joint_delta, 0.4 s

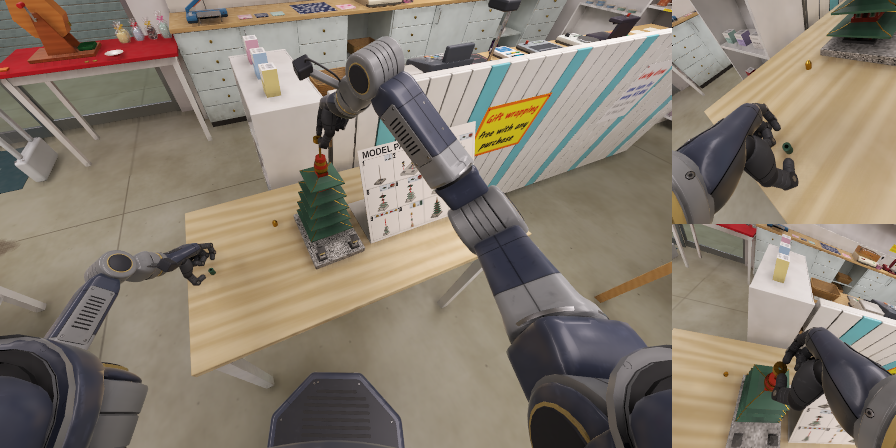R joints 4 76 -46 68 45 -83 44, 622 49 344, -4 33 -94, 99 14 1, 9, tips 17 28 106, 19 59 108, 7 45 64, -10 43 56, -22 42 52. L joints 94 49 -93 79 84 -52 -25, 444 381 25, -4 -34 -94, -99 11 0, 30, tips 15 -16 108, 16 -79 107, 6 -43 74, -10 -40 66, -21 -39 59. Torso joints 566. Base. Camera 109 3 680, 61 1 -79, 1 -100 0

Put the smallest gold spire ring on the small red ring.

R502499490503488502495496t501501498i501494497m500500500r500499500l501500500 L494476498468498514467501t500501501i500499500m500500500r500500500l500500499 B500500500
